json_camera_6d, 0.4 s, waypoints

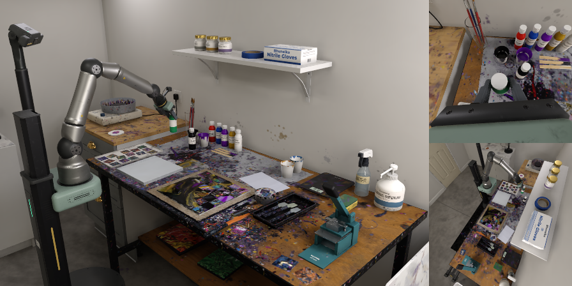R -241 -149 2263, 38 56 73, 80 19 -57, 41. Base. Camera 836, -2 -94 -35
{"arm": {"position": [-0.241, -0.149, 2.263], "rotation": [0.462, -0.803, 0.378, 0.800, 0.193, -0.568], "gripper": 0.041}, "base": [0.000, 0.000, 0.000]}

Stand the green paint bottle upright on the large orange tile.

{"arm": {"position": [-0.240, -0.149, 2.263], "rotation": [0.462, -0.803, 0.377, 0.800, 0.194, -0.567], "gripper": 0.031}, "base": [-0.001, -0.121, -0.001]}
